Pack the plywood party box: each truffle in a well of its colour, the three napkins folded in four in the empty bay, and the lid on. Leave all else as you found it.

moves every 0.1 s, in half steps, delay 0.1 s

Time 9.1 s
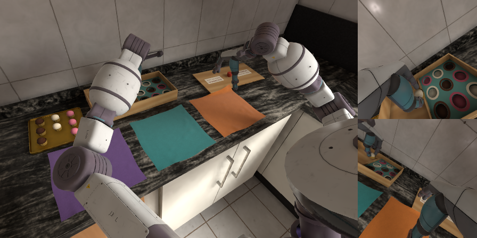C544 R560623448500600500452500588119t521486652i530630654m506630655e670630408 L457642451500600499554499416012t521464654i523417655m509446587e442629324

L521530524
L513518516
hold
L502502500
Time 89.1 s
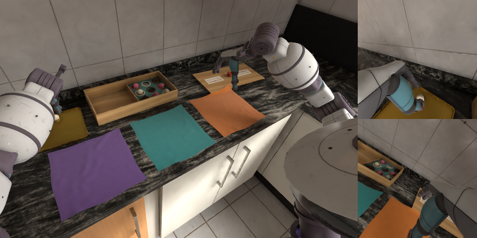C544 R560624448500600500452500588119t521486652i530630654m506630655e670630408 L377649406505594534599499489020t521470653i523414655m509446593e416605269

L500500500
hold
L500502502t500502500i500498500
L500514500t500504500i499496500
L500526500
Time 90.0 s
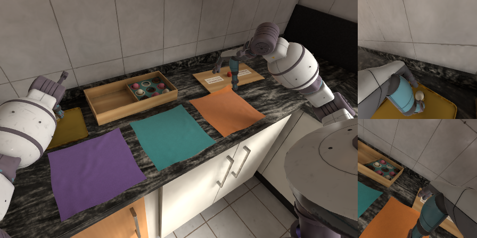C544 R560624448500600500452500588119t521486652i530630654m506630655e670630408 L377656406505594534599499489026t521474653i522410655m509446593e415608269

L500516500
L500506500
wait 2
Lt500496500i500503500
Lt500494500i500505500
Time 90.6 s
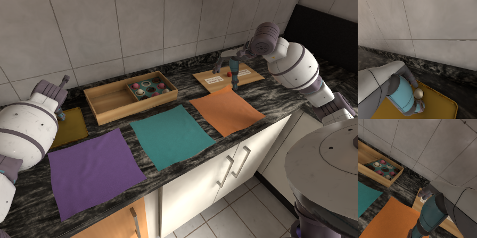C544 R560624448500600500452500588119t521486652i530630654m506630655e670630408 L377660406504594534599499489026t521474653i522410655m509446593e415608269

hold
Lt500495500i500505500
Lt500495500i500505500
Li501505500
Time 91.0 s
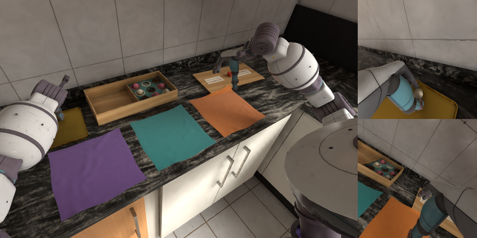C544 R560624448500600500452500588119t521486652i530630654m506630655e670630408 L377660406504594534599499489016t521467653i523415655m509446593e415608269

Lt500496500i501505500
Lt500498499i500502499m500500499
Lm500500497
hold
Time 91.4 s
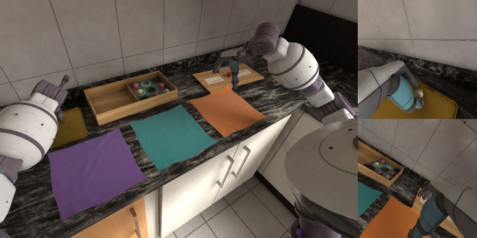C544 R560624448500600500452500588119t521486652i530630654m506630655e670630408 L377659406504594534599499489014t521466654i523417655m509446592e415608269

Lm500500497
hold
hold
L500480500
L502456500
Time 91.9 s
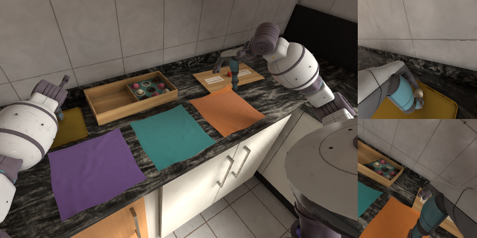C544 R560624448500600500452500588119t521486652i530630654m506630655e670630408 L377659406505594534599499489014t521466653i523417654m509446589e415608269

L513432505
L527424515e505466517
L546428527500498500500
L559444539500496500500
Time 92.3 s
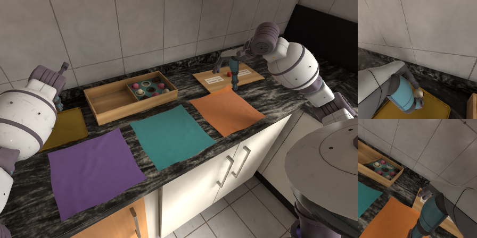C544 R560623448500600500452500588119t521486652i530630654m506630655e670630408 L380645408504594534599499489014t521466653i523417654m509446589e416604270

L569472549498494500500
L573490559500490500500e519482566
L578498562500488500500
L578498562500488500500
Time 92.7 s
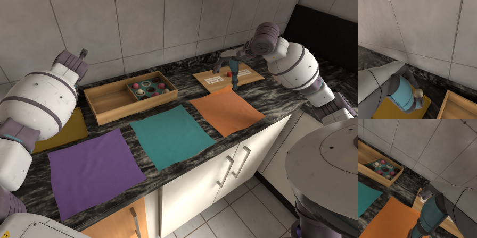C544 R560624448500600500452500588119t521486652i530630654m506630655e670630408 L395640419502594534600499495014t521466653i523417654m509446589e419599281

L579500560498486500500e532490577
L577500560498486500500e536486580
L580498562500488502500e538488580
Re496508503 L578502562500488500500e543496581
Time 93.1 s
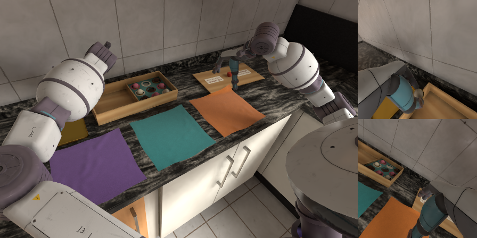C544 R560624448500600500452500588119t521486652i530630654m506630655e670630408 L412639432499594534600499505014t521466653i523417654m509446589e426597297

L578500562500488500500e547496580
Re504494497 L578496562500488500500e553492581
L579502560498488500500e560494584
L580496562500488500500e563494579
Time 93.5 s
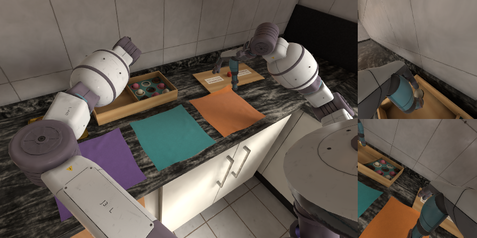C544 R560623448500600500452500588119t521486652i530630654m506630655e669631409 L429639445496594534599499514014t521466653i523417654m509446589e436596315

L579504560500488502500e567500580
L576500562500488502500e573498577
L578498562500488500500e581496580
L579500560500486500500
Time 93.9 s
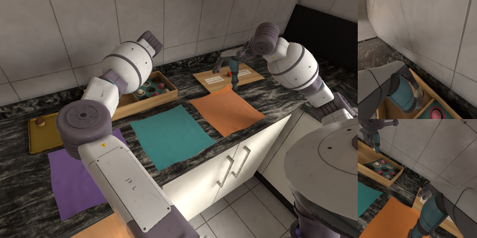C544 R560624448500600500452500588119t521486652i530630654m506630655e669630409 L445639458493594533597500523014t521466653i523417654m509446589e450595332

L577502560500488500500
L573512557500488502500
L556526548
L542538537
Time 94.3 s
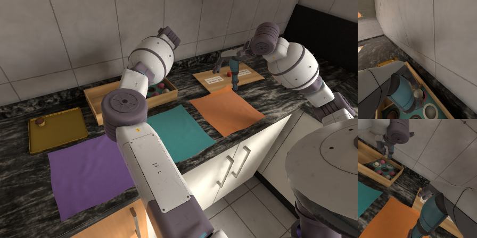C544 R560624448500600500452500588119t521486652i530630654m506630655e670630408 L461641471490594532595500531014t521466653i523417654m509446589e470597347

L523536524e533516520
L517528515e524506516
L509514506e509504506
hold
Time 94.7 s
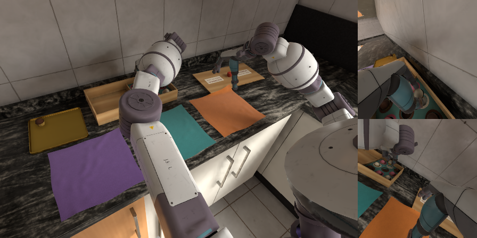C544 R560623448500600500452500588119t521486652i530630654m506630655e670630408 L467648475489594532595500532014t521466653i523417654m509446589e479600353

L498500500
hold
L500502500
L500508502
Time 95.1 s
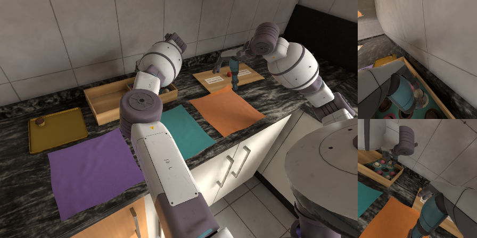C544 R560624448500600500452500588119t521486652i530630654m506630655e670630408 L466648475489594532595500531014t521466653i523417654m509446589e479601353

L500516502
L500520502
L501522504
L501520504
